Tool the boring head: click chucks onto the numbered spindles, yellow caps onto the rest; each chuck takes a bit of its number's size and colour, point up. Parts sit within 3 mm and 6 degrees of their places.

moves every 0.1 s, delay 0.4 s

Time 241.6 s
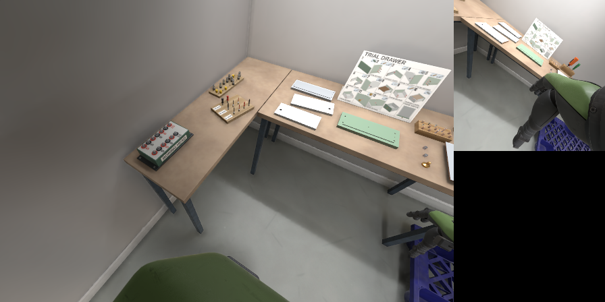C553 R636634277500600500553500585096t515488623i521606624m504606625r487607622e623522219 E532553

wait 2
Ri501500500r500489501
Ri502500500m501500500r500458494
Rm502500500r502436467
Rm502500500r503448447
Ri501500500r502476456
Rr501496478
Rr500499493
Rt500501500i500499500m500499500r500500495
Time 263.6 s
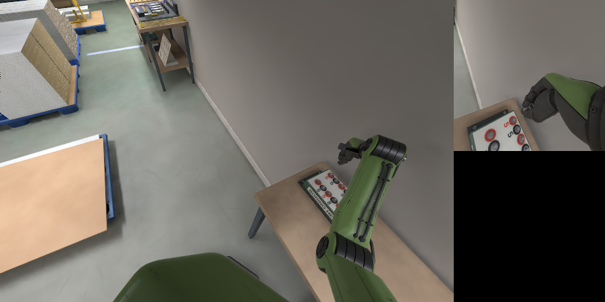C553 R613637342501600503548497588005t513537624i524553625m507561625r490543556e569615259 E532553

R507524502500501500500
R508530503500501500500
R507527502500501499500
R505518501t502513495m499488494
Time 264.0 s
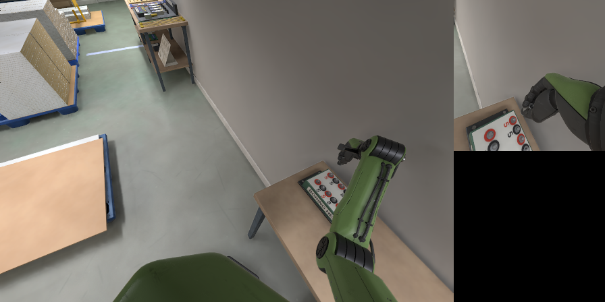C553 R615641343502600503548497588005t513537624i524553625m507561625r490543556e569615259 E532553

R503508500t502514495
hold
hold
R500500500
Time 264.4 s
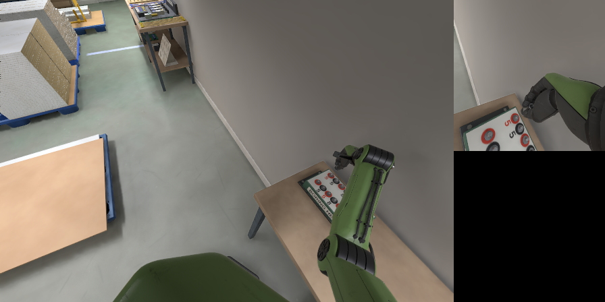C553 R617650343502600502549497587005t513537624i524553625m507561625r490543556e570616258 E532553

R500501500
R500508500
R500515500500501501500
R500519500
R500519500
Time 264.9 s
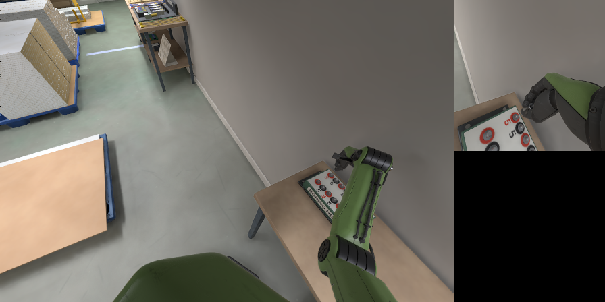C553 R617651343503600502549497587005t514537624i524553625m507561625r490543556e570616258 E532553

R500517500501500500500
R500513500
R499507499
R499502500500500500500
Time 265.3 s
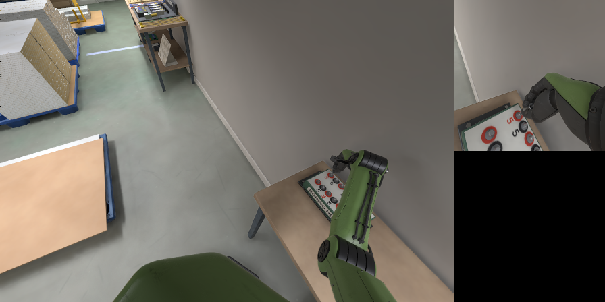C553 R617658344502600502550497586005t514537624i524553625m507561625r490543556e570616257 E532553

Rt503515495m499487493
hold
Rt503516494i499497499
R499504499m498486493
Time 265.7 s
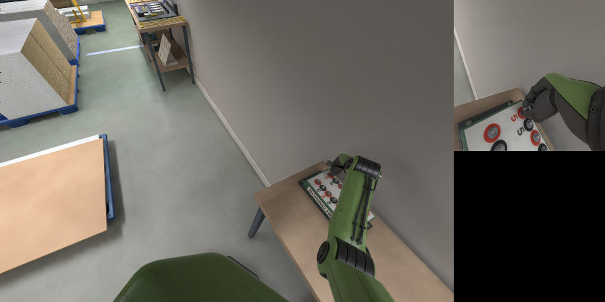C553 R617662344502600503550496586005t514537624i524553625m507561625r490543556e569617257 E532553

R499509498
R498515497t502516494
R498520496
R498524495m500488495
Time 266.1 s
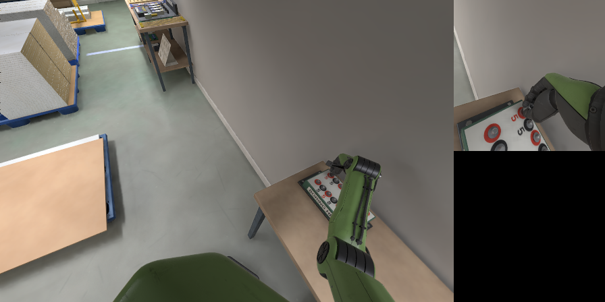C553 R617662344502600503550496586005t514538624i524553625m507561625r490543556e569617257 E532553

R498527495t503517494i498493497m501491498
R498527495
R498527495
hold
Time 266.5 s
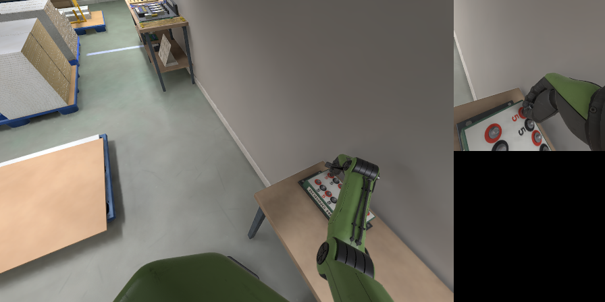C553 R618663345503600505550494586004t514538624i524553625m505561624r490543556e570617257 E532553

hold
R500518498
R502510501
R504502504
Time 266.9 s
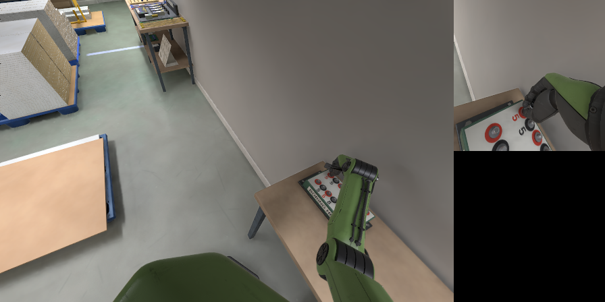C553 R619663345504600506550492586004t515538624i524553625m506562625r490543556e571617257 E532553

R505495505
R505494504
Ri498495498
hold
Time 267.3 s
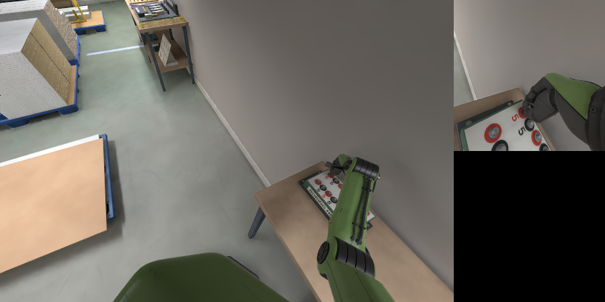C553 R618662344502600503550496586004t515538624i524553624m506561625r490543556e571616258 E532553

R504495503
Rt501515495i499496499m500495498
Rt500505498i500499499m500498499
Rt500499500i500501500m500501500
Rt500498500i500502500m500503500
Rt500498500i500504500m500504500
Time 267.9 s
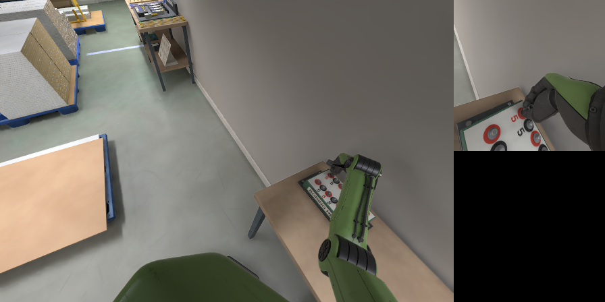C553 R618662344501600502550498586005t515536625i523553625m506560625r490543556e571616258 E532553

Rt500498499i500505500m500505500
Rt499498499i500509500m500503500r500498504
Ri500507501m500500501r500497506
R500498501t499500499m500499500r500498507
R500494500t499501499r500499506
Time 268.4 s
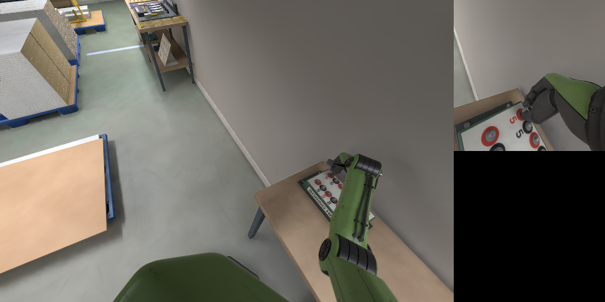C553 R618661345502600503550497586014t516531625i523556625m506563625r490543556e571615258 E532553

R500488500r500500504
R502482497500501500500t500502499r500500503
R504478492500502500500t500502500
R510484481500506500500
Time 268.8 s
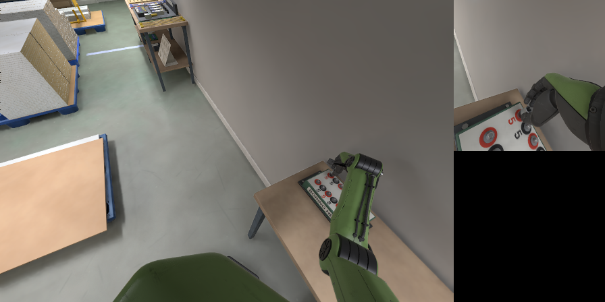C553 R619660345502600503550497586020t515528624i523563625m506564625r490541563e571615258 E532553

R515492470500509501500t500500501
R519498463499511501500
R520499463499511500500
R516500471500509500500
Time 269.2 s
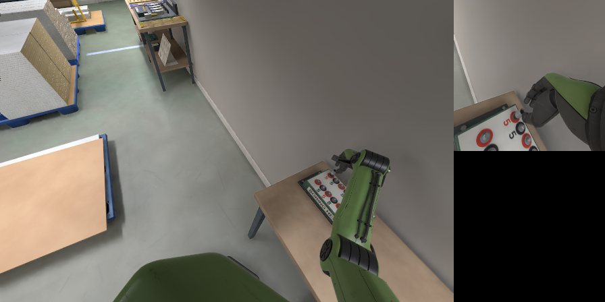C553 R620653342502600503553496585018t515530624i523563625m506564625r490541566e572616256 E532553

R510500482500507500500
R505500491
hold
hold
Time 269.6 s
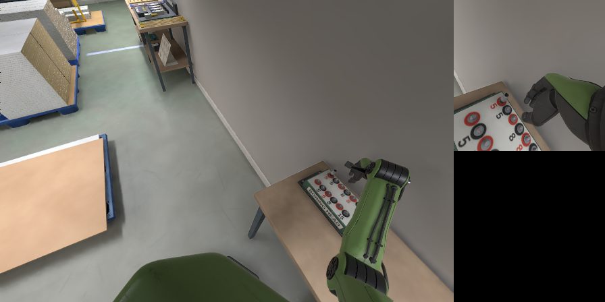C553 R628651328502600502565497576019t515530625i523563625m506564625r490541566e575621246 E532553

hold
B499500496
B495500484
B490500467
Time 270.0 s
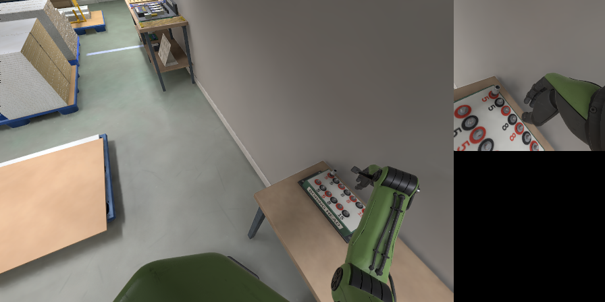C553 R630651324502600502568497573019t515530625i523563625m506564625r490541566e576621244 E532553

R500499498 B486501451
R500499497 B483501438
R500500498 B481501431
B480501429
R499500500 B480501431
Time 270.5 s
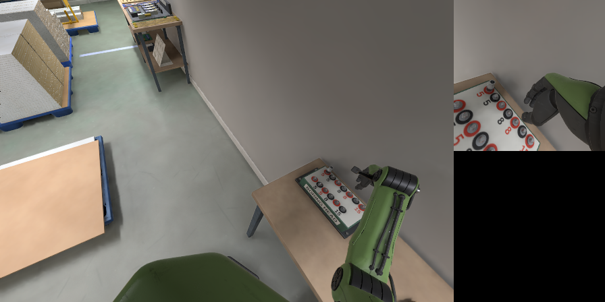C553 R630652324502600502568497573019t515530625i523563625m506564625r490541566e576621241 E532553

B482501437
B485501448
R500500501 B490501464
B495500483
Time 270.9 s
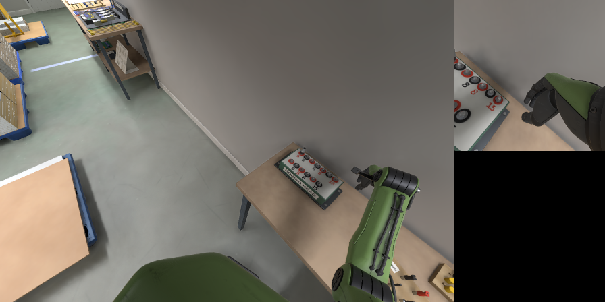C553 R630652324502600502569497573019t515530625i523563625m506564625r490541566e576621241 E532553

R500501503 B502500491
R500501503 B510500484
B520500468
R502501500 B528499453
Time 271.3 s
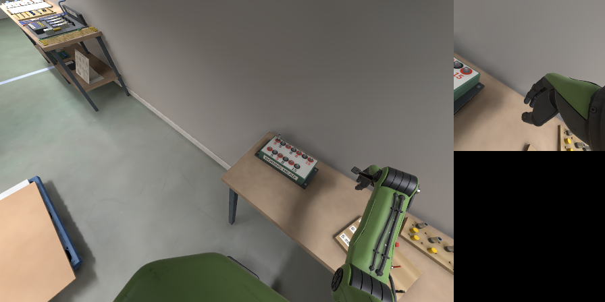C553 R630651324502600502568497573019t515530625i523563625m506564625r490541566e576622245 E532553

B535499442
R502501500 B539498434
B541498430
B540498430
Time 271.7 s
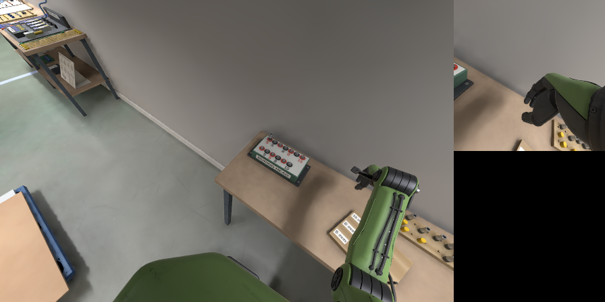C553 R630651324502600502568497573019t515530625i523563625m506564625r490541566e578621244 E532553

B538498435
B533499443
B526499455
B517500469
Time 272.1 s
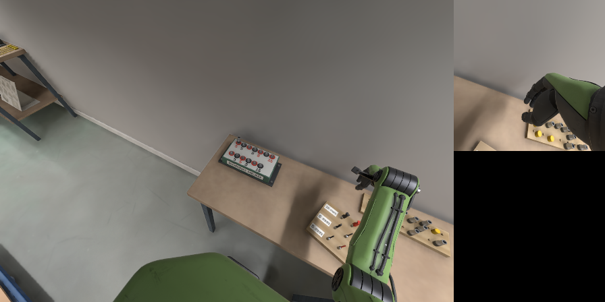C553 R630652324502600502569497573019t515530625i523563625m506564625r490541566e576621243 E532553

R498498499 B508500485
R497498499
hold
hold
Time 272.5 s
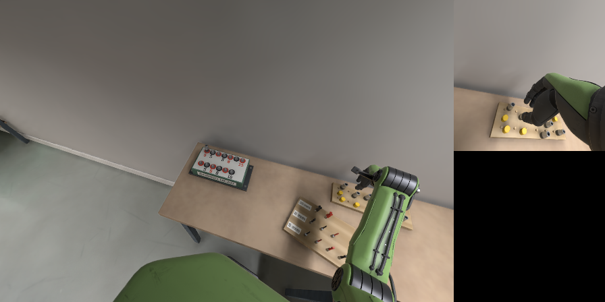C553 R630652324502600502568497573019t515530625i523563625m506564625r490541566e576621243 E532553

hold
hold
hold
hold
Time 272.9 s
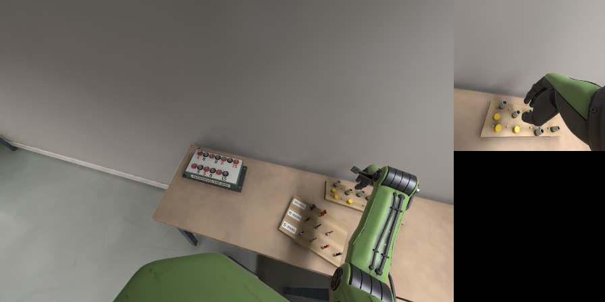C553 R630651324502600502568497573019t515530625i523563625m506564625r490541566e576621244 E532553

R503506502
R507514505
R511527507
R512536507
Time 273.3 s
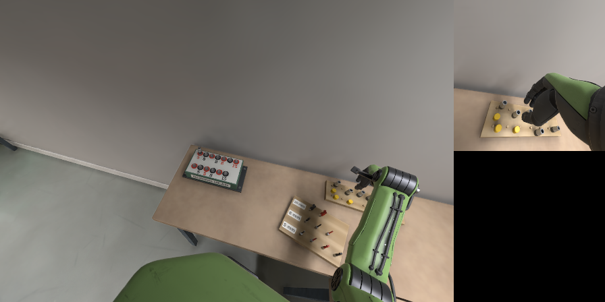C553 R630651324502600502568497573019t515530625i523563625m506564625r490541566e576621244 E532553

R508538504
R503533502
R500525500
R500516500
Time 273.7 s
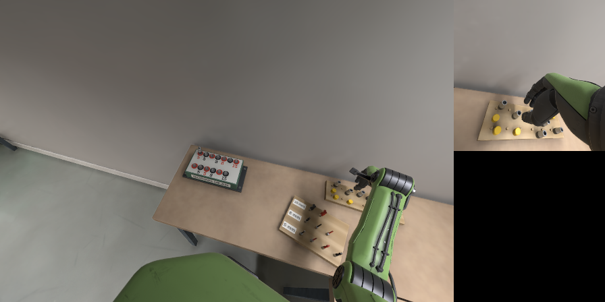C553 R633660326502600502568497573019t515530625i523563625m506564625r490541566e577620246 E532553

R500508500
R500502500
hold
hold
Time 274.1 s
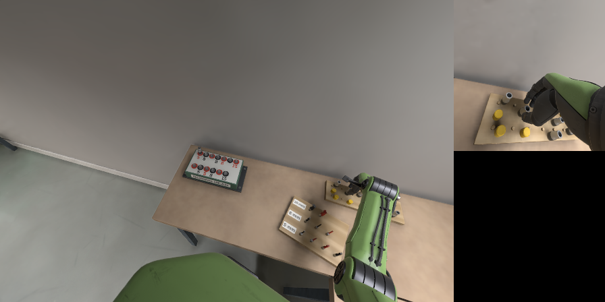C553 R634673327502600502568497573019t515530625i523563625m506564625r490541566e577619247 E532553

Rt500506500i500495500m500495500
hold
Rt500506500i500494500m500495500
Ri500494500m500495500
Rt501505498i500497499m500498499
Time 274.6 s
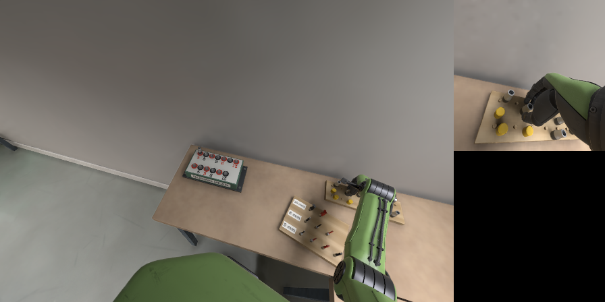C553 R634674327502600502568497573018t515530625i523563626m506564625r490541566e577619247 E532553

Rt501512496i499496498m499496498r500500498
Rt502519493i498494497m499494496r500500497
Ri498492497
R500496500i498491496m500492496r500500497
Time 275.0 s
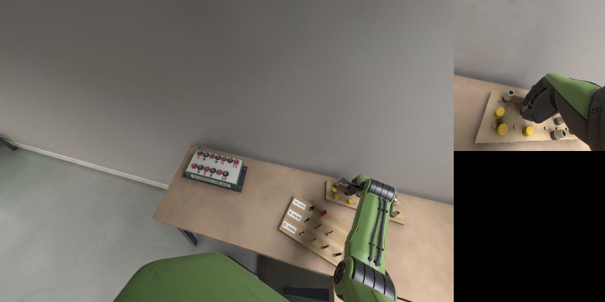C553 R635674327502600502568497573010t515534625i524558626m507559626r490541566e577619247 E532553

R500489500r500500497
R500477501
R499463501i499491497r500501497
R500454499500501500500
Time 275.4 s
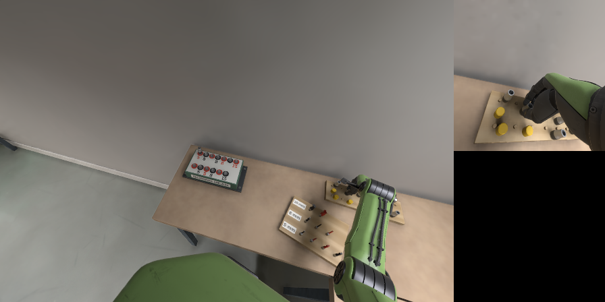C553 R634674327502600502568497573006t515537624i523558625m506559625r490541563e577619247 E532553

R501453497500502500500
R502464494500503500500t500515495r500501497
R504479488500504500500
R504492488500504501500
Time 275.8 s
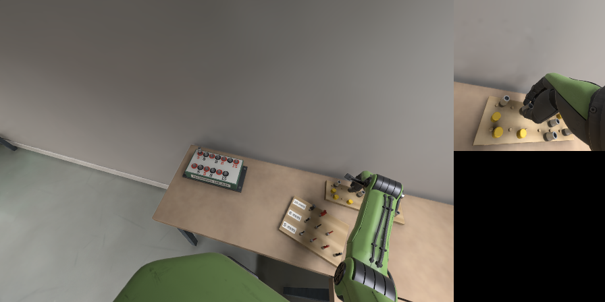C553 R635659327502600502569497572006t516537624i524558625m506559625r490542559e578619246 E532553

R502498494
hold
R500500500
hold
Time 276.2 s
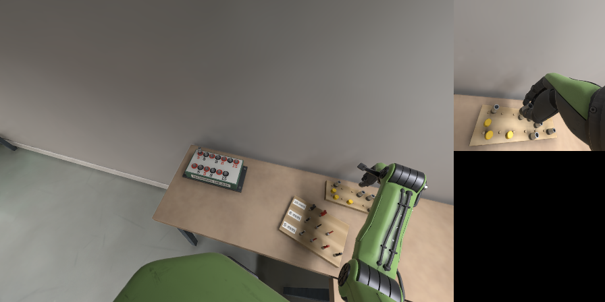C553 R636649323502600502573497568006t515537624i524558625m506559625r490542556e579619244 E532553

R500499500500500500500 B497500504
B488500515
B475499532
R497498499 B463498549
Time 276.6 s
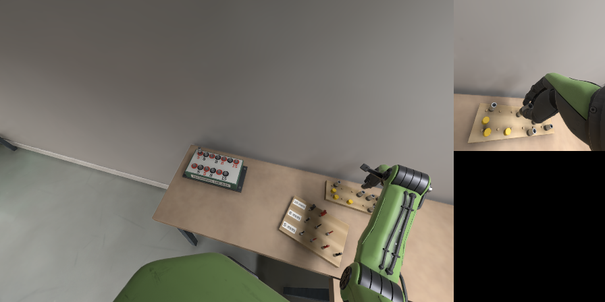C553 R636649323502600502573497568006t515537624i524558625m506559625r490542556e580619244 E532553

B453497560
B448497566
R500499499 B445497569
R501500500500499500500 B447497567
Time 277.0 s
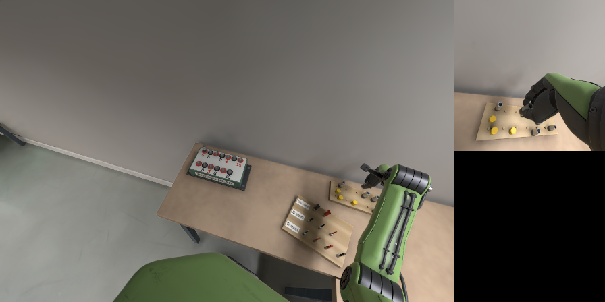C553 R635649322502600502573498568006t515537624i524558625m506559625r490542556e577619243 E532553

B451497562
R500500500500500500500 B460498552
B471498537
B484499520
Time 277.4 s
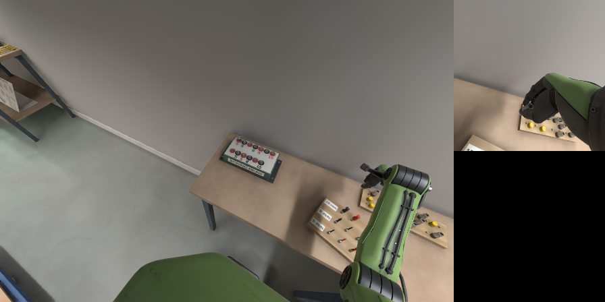C553 R636649323502600502573497568006t515537624i524558625m506559625r490542556e580619245 E532553

R502502501 B495499508
R503502501 B503499511
B508499525
R499500502 B512500542
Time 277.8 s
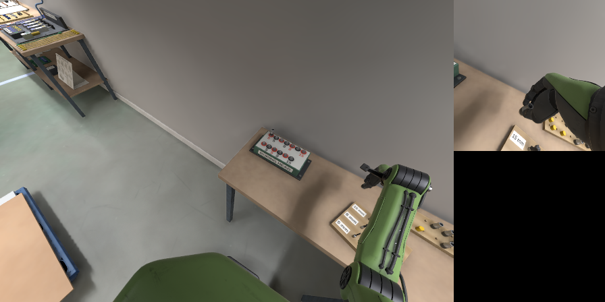C553 R636648323502600502573497568006t515537624i524558625m506559625r490542556e580619245 E532553

B514500556
R499500502 B517500565
B518501571
R500500501 B519501575
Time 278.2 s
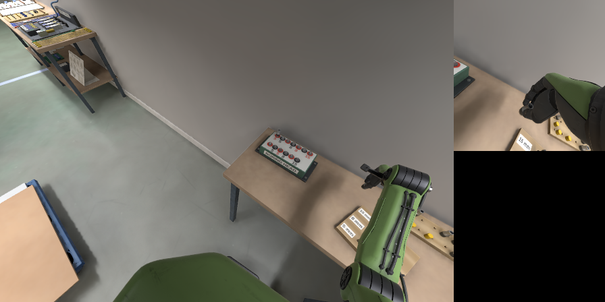C553 R636649323502600502573497568006t515537624i524558625m506559625r490542556e579619247 E532553

R499500501 B519501576
B519501572
B517501566
B515500556
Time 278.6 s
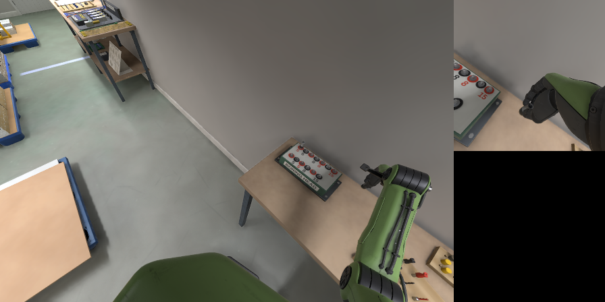C553 R636649323502600502573497569006t515537624i524558625m506559625r490542556e579619245 E532553

B512500545
R500499498 B508500531
B504500516
R500499498
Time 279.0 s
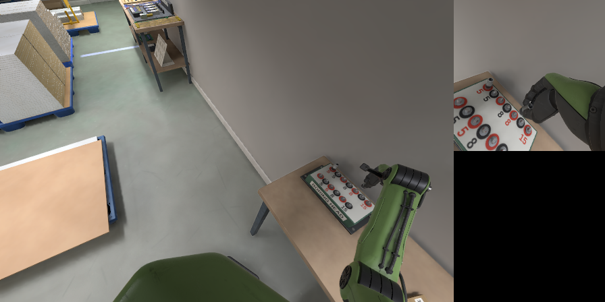C553 R636649323502600502573497569006t515537624i524558625m506559625r490542556e579619246 E532553

R500499498
hold
hold
hold
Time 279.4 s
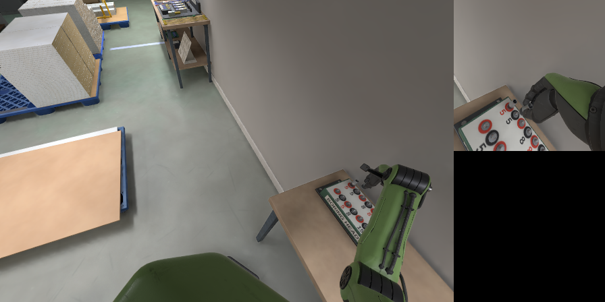C553 R636649323502600502573497568006t515537624i524558625m506559625r490542556e580619244 E532553

hold
hold
R503503502
R505509505500499499500
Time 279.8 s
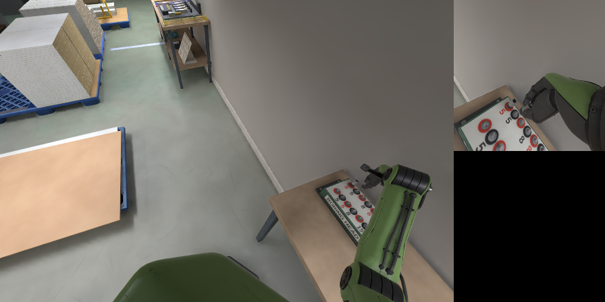C553 R636649323502600502573497568006t515537624i524558625m506559625r490542556e580619244 E532553

R505517506500498498500
R502522504501497498500m500491496r500501499
R500520501
R500515499
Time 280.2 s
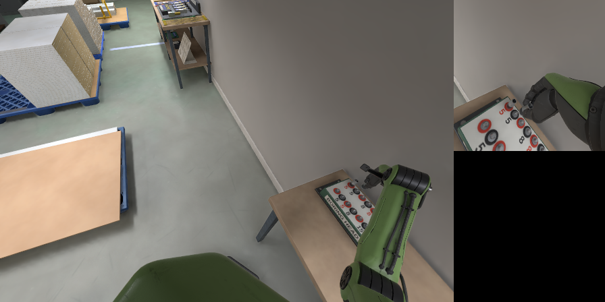C553 R637650323502600502573497569006t515537624i524558625m506559625r490542556e580619245 E532553

R500511500
R500510500
R499506500
R499502500
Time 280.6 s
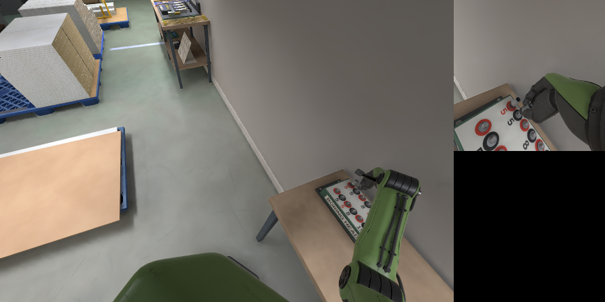C553 R638659325504600503571495571006t515537624i524558625m507559625r490543555e579619244 E532553

hold
hold
Rt501512496i498492498
R499500500t500510497i498494498m499493497
